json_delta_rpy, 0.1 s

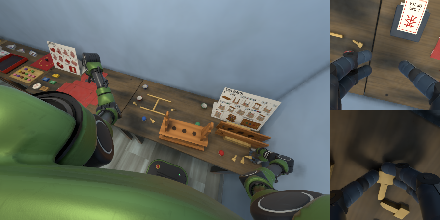R 443 -585 780, -2 -1 -100, -88 -47 2, 11, tips 0 -17 145, 12 4 145, -12 18 147. L 503 678 1086, 1 -8 -100, -11 99 -8, 36, tips 0 27 145, 12 -26 147, -12 -25 146. Base. Camera 98 23 1720, 48 17 -86, 33 -94 0

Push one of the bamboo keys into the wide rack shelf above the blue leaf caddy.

{"right": {"position": {"x": -0.2, "y": 0.3, "z": 8.5}, "grip": 0.00, "middle": {"middle_x": 0.0, "middle_y": -0.9, "middle_z": -0.2}}}
